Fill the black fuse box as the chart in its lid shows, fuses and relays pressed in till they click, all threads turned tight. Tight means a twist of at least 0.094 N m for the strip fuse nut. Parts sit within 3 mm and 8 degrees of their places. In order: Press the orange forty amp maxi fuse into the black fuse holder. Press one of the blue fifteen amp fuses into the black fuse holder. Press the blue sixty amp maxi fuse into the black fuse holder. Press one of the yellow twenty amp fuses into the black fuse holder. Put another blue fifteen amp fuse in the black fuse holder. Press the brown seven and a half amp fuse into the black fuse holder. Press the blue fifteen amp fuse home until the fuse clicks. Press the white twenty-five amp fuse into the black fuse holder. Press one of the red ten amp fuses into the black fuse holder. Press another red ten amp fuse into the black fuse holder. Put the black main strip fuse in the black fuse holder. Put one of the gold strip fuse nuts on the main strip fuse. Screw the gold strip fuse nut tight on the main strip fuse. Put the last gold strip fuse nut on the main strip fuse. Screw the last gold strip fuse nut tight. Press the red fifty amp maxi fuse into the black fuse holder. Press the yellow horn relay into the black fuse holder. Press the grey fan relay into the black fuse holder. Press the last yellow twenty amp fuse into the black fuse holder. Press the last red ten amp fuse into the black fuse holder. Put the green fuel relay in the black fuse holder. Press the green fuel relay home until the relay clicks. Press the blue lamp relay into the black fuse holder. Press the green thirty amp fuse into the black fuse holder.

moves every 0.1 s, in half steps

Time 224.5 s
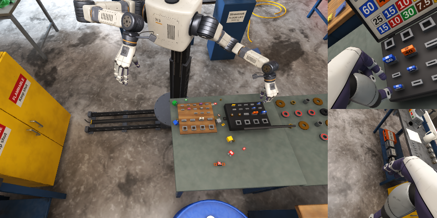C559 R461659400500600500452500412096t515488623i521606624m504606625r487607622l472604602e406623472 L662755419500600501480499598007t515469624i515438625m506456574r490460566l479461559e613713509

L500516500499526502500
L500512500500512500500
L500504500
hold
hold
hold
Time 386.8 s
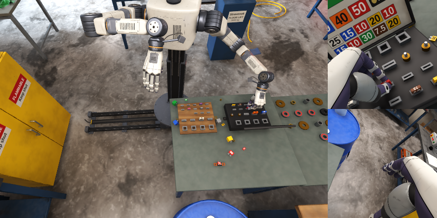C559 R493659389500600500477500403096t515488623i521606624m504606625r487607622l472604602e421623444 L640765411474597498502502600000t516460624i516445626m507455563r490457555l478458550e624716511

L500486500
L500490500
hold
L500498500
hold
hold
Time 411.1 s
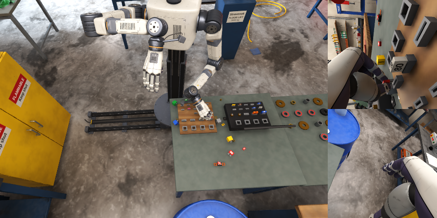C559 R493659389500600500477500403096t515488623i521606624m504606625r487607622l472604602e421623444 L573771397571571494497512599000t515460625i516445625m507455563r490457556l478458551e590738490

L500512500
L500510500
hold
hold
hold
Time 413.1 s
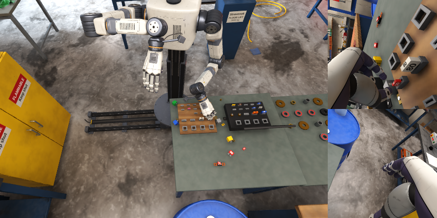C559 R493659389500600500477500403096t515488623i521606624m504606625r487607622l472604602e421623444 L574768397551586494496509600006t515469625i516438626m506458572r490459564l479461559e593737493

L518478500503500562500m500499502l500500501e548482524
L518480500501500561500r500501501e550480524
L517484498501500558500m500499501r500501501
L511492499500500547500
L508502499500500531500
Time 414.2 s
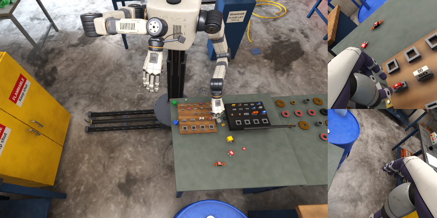C559 R493659389500600500477500403096t515488623i521606624m504606625r487607622l472604602e421623444 L577765397500600494492506600007t515469625i516438626m506456574r490460566l479461560e605732500

L497510500
L488528498
L486538498503500500500
L492536501
L497526500
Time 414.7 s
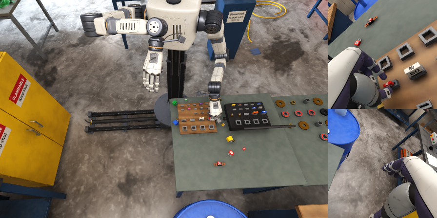C559 R493659389500600500477500403096t515488623i521606624m504606625r487607622l472604602e421623444 L574773397501600496492504600007t515469625i516438626m506456574r490460566l479461560e603733500

L500512500
L500502500
hold
Lt500494500i500505500
hold
Lt500494500i501506500
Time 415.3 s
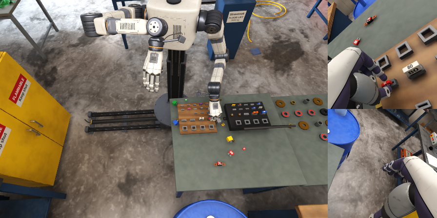C559 R493659389500600500477500403096t515488623i521606624m504606625r487607622l472604602e421623444 L574773397501600496492504600001t515465625i516441626m506456574r490460566l479461560e602733501

Lt500495500i501506500
Lt500495500i501506500
Lt500499499i500504499
Lt500494497i501506497m500500499r500500499l500499499
Lt501489495i502511495m500500497r500500497l501500498
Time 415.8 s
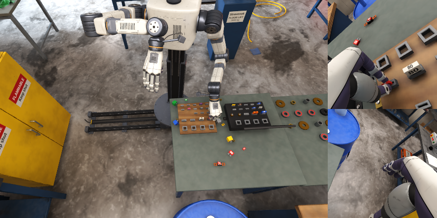C559 R493659389500600500477500403096t515488623i521606624m504606625r487607622l472604602e421623444 L574773397501600496492504600000t515463625i516446626m506456574r490460566l479461559e602733501

Lt501485495i502512495l501500497
Li502512495m500500497r500500497l501500497
L500496500t501488496m500500497r500500497
L500488500m500500497r500500497l501500497
L500478500t502488496i502513495m500500497r500500497
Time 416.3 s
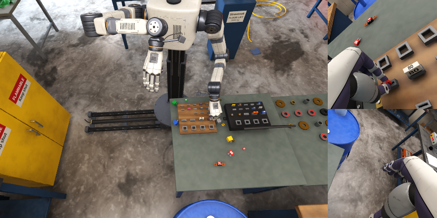C559 R493659389500600500477500403096t515488623i521606624m504606625r487607622l472604602e421623444 L574772397501600496492504600000t515461624i516445626m506456569r490460561l479461555e602733501

L500472500
L500476500m500500497r500499497l500499498
L500488500
Lm500500497
Lr499499499l500499499
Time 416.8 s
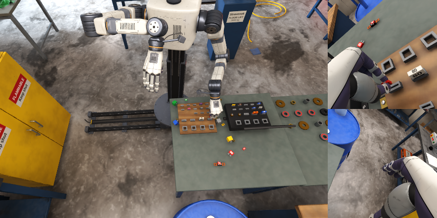C559 R493659389500600500477500403096t515488623i521606624m504606625r487607622l472604602e421623444 L574768397501600496492504600000t515461624i516446626m507456565r491459558l479460552e603733500

hold
L500490500m500499498r499499499
L500474500
L509456502500502500500r500499499l500499499
L523438506
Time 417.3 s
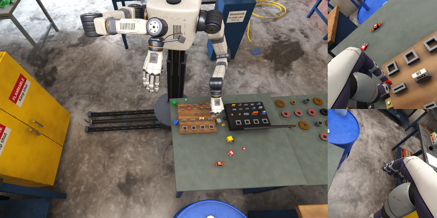C559 R493659389500600500477500403096t515488623i521606624m504606625r487607622l472604602e421623444 L576761397501600496493504600000t515461624i516446626m507455563r490458556l478459551e605732499

L547442513
L568464518
L585484524500502500500
L589496525
L589500525
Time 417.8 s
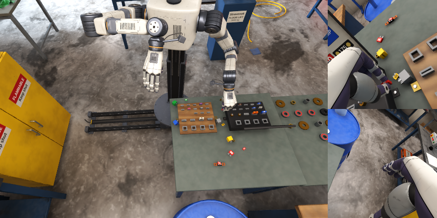C559 R493659389500600500477500403096t515488623i521606624m504606625r487607622l472604602e421623444 L595754403500600495494505600000t515461624i516446626m507455563r490458556l478458551e617723506

L587500523
L587500523
L589500525
L589502525
L589500525500502500500
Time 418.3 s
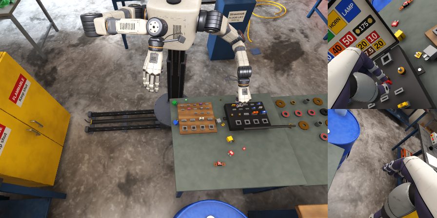C559 R493659389500600500477500403096t515488623i521606624m504606625r487607622l472604602e421623444 L619754410500600495494505600000t515461624i516446626m507455563r490458556l478458551e625712517

L589500525
L589500525
L587500523
L587500523498500499500e502484517
L580510522e494498511
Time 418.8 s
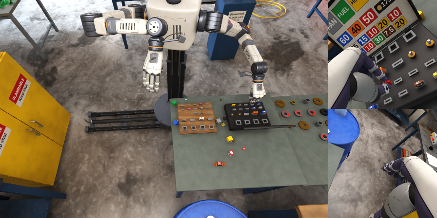C559 R493659389500600500477500403096t515488623i521606624m504606625r487607622l472604602e421623444 L642754417500600495495505600000t515461624i516446626m507455563r490458556l478458551e630702524

L566528518e497502503
L544540513500502500500e500502497
L519542505
L503532500
L497516500
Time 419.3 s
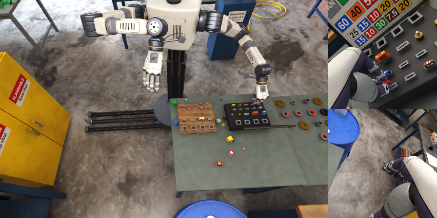C559 R493659389500600500477500403096t515488623i521606624m504606625r487607622l472604602e421623444 L650763419500600495496505600000t515461624i516446626m507455563r490458556l478458551e629703524

hold
hold
L500500500
L500504500
L500512500497500500500
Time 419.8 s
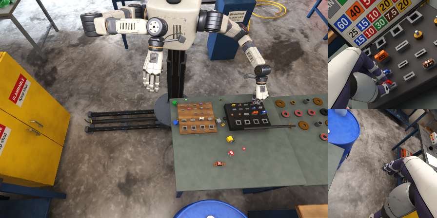C559 R493659389500600500477500403096t515488623i521606624m504606625r487607622l472604602e421623444 L650763419500600494496506600000t515461624i516446626m507455563r490458556l478458551e629703524

L502516501
L500516503499500502500
L500512503
L500510503502500501500
hold
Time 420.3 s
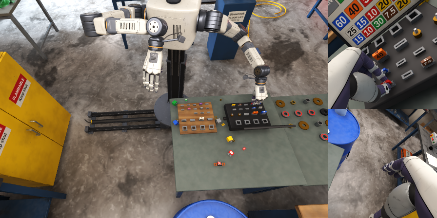C559 R492659389500600500477500403096t515488623i521606624m504606625r487607622l472604602e421623444 L650765419500600493496507600000t515460624i516445626m507455563r490458556l478458551e628704524

hold
L506510502t502486495i503516493r500499499
L509512505t502485495i503517493
Lt502485494
hold
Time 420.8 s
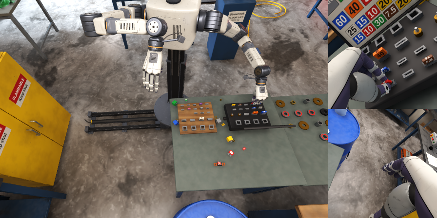C559 R492659389500600500477500403096t515488623i521606624m504606625r487607622l472604602e421623444 L650766419500600493496507600000t516460624i516446625m507455563r490457556l478458551e628704523

L497510503
L493510502
L493510502
hold
hold
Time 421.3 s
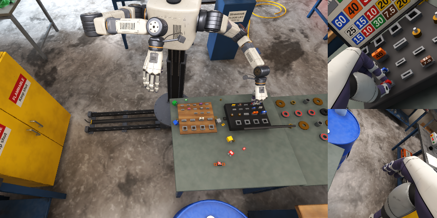C559 R493659389500600500477500403096t515488623i521606624m504606625r487607622l472604602e421623444 L650766419500600493496507600000t515460624i516446625m507455563r490457556l478458551e628705524

L499504502
L500498500500500500500t501489496i502512495
L501498498t501496499i501504499
Lt500501500i500499500
Lt500503500i500497500
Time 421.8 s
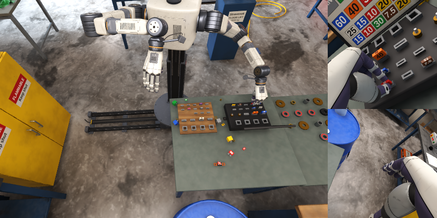C559 R493659389500600500477500403096t515488623i521606624m504606625r487607622l472604602e421623444 L650766419500600493496507600000t515462624i516444626m507455563r490457556l478458551e628705524

Lt500505500i499495500
Lt500507500i499493499m500501505r500501504l500502504
Lt500505500i499495500m500501504r500501503l500501503
Lm500501508r500502507l501502506
L500498500m500500505r500501504
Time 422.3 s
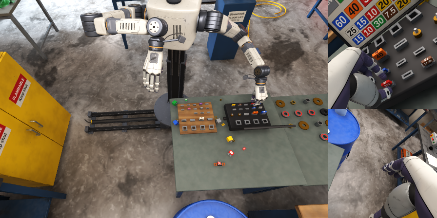C559 R493659389500600500477500403096t515488623i521606624m504606625r487607622l472604602e421623444 L650766419500600493496507600006t515468624i515437626m507457569r490459561l479460556e628704524

L500484500500496500500l500500503
L500472500500490500500m500500502r500500502l500500502
L499476502502472501500m500500502r500500502l500500502
L500488500503452503500t500496501i501506500m499500503r500501503
L500492497502438504500
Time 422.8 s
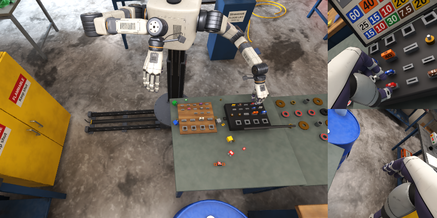C559 R493659389500600500477500403096t515488623i521606624m504606625r487607622l472604602e421623444 L650761419500600494471505595004t515467625i516440626m506456573r490460565l478461559e624708525

L500494497503434503500t500496500i501506500
L498494499503434503500t500497499i500503499
L498496499503434503500t500492498i501507498m500500499r500499499l501500499
L500496500503434503500t500497499i500503499m501500500r500499500l501500500
L501494498504434501500t500494498i501507498m500500498r500499499l500500499
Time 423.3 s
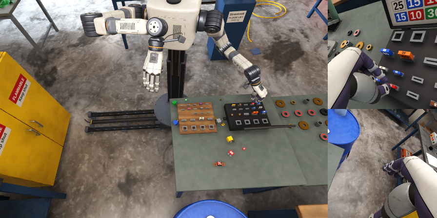C559 R493659389500600500477500403096t515488623i521606624m504606625r487607622l472604602e421623444 L650760419500600496425502566000t515460623i517447624m506456573r490460565l479461559e607726516

L500494497504434501500t501490496i502510496m500500497r500500497l500500497
L498496499504434501500i502510496
L498496499504436501500t500498500i500502500m500500497r500500497
L500498497504438501500t500501500i499500500m500500497r500500497l501499498e476524428
L500504497504452501500t500504501i499495501m500500504r500499503l500500502
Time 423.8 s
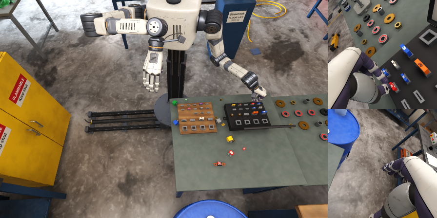C559 R493659389500600500477500403096t515488623i521606624m504606625r487607622l472604602e421623444 L650758419500600499400500507000t515461623i517448625m506456569r490460561l479460555e597735498

L500508500503468500500t500503501r500500505l500500502
L500506500503484500500m500501504
Lm500500501l500500502
L500500500
Lt500499500
L500504500
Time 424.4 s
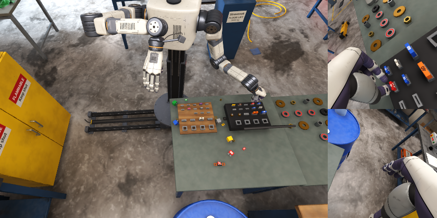C559 R493659389500600500477500403096t515488623i521606624m504606625r487607622l472604602e421623444 L650759419500600500400500497000t515463624i516444625m506457574r490460566l479460559e596736493

L500514500500502500500
L502526501
L500530503502502501500
L499530502
L496532502503500505500t500499500
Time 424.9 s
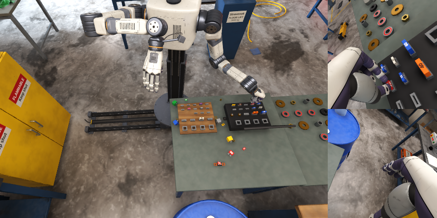C559 R492659389500600500477500403096t515488623i521606624m504606625r487607622l472604602e421623444 L650763419500600500400500498000t515462624i516444625m506457574r490460566l479460559e595737494

L497538503505500507500t501495498i501505498m500500499r500500499
L496534502t501490497i502510497m500500497r500500497l500500498
L496534502t501487495i502513495l501500497
Lm500500497r500500497
Lm500500497r500500497l501499498
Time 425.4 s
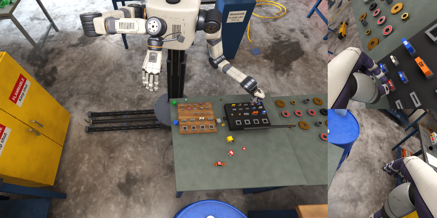C559 R492659390500600500477500403096t515488623i521606624m504606625r487607622l472604602e421623444 L650764420500600501400500498000t515461624i516445625m506456571r490460563l479460556e595737493

L496530502m500500497l500500498
L497516500500500503500i502512496m500500497r500500497l500500498
L498498499498500499500
L498478499498500499500m500500497r499500497l500499498
L498464499m500500497l500499498e514494496
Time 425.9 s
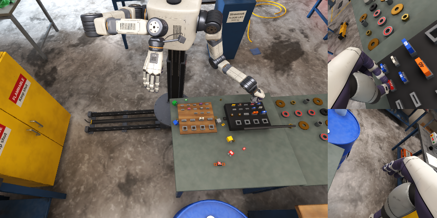C559 R493659389500600500477500403096t515488623i521606624m504606625r487607622l472604602e421623444 L650763419500600500400500498000t515458623i517448624m506456567r490460559l479460554e594737494

L498468499t500505502i499497501m500500503r500500507l500501506
hold
Lr500498505
Lm500500502r500500502
Lm500500502
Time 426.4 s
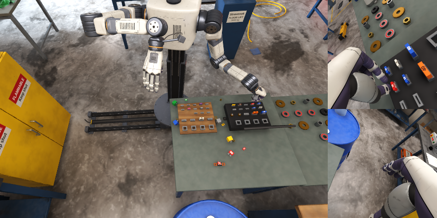C559 R493659389500600500477500403096t515488623i521606624m504606625r487607622l472604602e421623444 L650759419500600500400500498000t515462624i516445625m506456570r490459565l479461559e596736493

Lm500500502
L502500504m500500502
L506500508500498500500m500500502 B500499497
L514500512m500500502 B501498494
L518500515500496500500m500500502 B501497491
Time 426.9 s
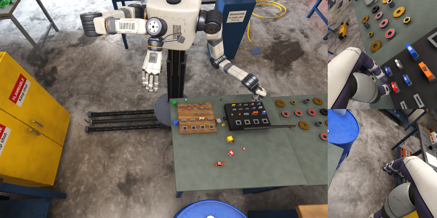C559 R491659389500600500476500403096t515488623i521606624m504606625r487607622l472604602e420623445 L650759419500600500400500498000t515462625i516445625m506456573r490460566l479461560e596736493

L525500520500496500500 B501495489
L529500527500494500500 B502494486
L534500534500494500500 B502493483
L539500535500492500500 B502493481
L543500539500492500500 B503493480
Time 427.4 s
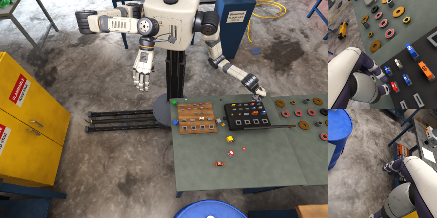C559 R481659391500600500471500404096t515488623i521606624m504606625r487607622l472604602e413623450 L650759419500600500400500498000t515462625i516445625m506456574r490460566l479461560e593735492

L546500541500492500500 B503492479
L548500542500490500500 B502491478
L550500547501490498500e515490526 B503491477
L550498547500490497500 B504492476
L548500545500492500500 B504492477
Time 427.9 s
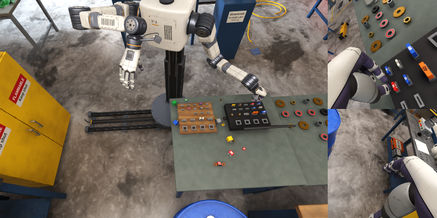C559 R466659394500600500463500407096t515488623i521606624m504606625r487607622l472604602e403623459 L650759420500600500400500498000t515462625i516445625m506456574r490460566l479461560e589733491

L546500541500492500500 B503492478
L545500540500492500500 B503492479
L542500540500492500500 B504493480
L539500538500492500500 B503493482
L534500531500494500500 B502494484
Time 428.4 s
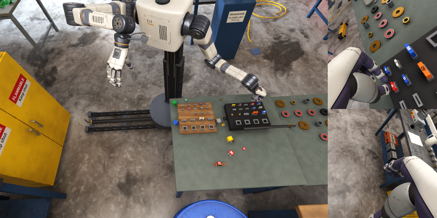C559 R452659398500600500456500410096t515488623i521606624m504606625r487607622l472604602e395623467 L650759419500600500400500498000t515462625i516445625m506456574r490460566l479461560e585731489

L529500527500494500500e510492516 B503496487
L522502521 B502497489
L518502513501498498500 B501497492
L511502509500498500500 B501498495
L505500504
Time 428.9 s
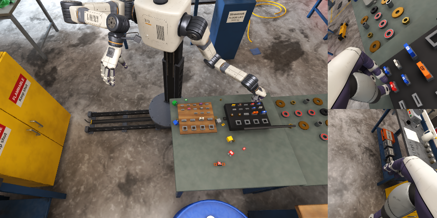C559 R446659400500600500452500412096t515488623i521606624m504606625r487607622l472604602e391623471 L650759419500600500400500499000t515462625i516445625m506456574r490460566l479461560e583730489

L502500501
hold
hold
hold
hold
